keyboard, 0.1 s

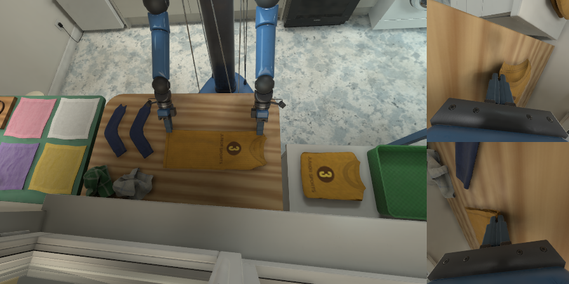R -326 862 366, -5 76 -64, 6 65 76, 4. L 116 862 332, -5 77 -64, -6 -64 -77, 4. Base. Camera 1028, -11 94 32, 99 12 0

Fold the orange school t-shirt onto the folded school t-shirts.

R> a1 r1 z20 L> z20
